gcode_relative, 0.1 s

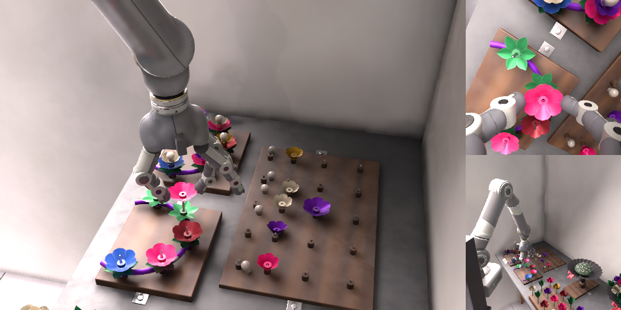R 460 -151 899, 4 -1 -100, 96 -27 5, 43, tips 0 -34 176, 30 98 176, 0 32 178, -30 95 176. Base. Camera 125 -850 1565, 43 67 -61, 84 -54 0

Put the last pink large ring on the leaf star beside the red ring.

G91 G1 X0.2 Y0.5 Z-3.1 A0.0 B0.0 C0.0 S28.1
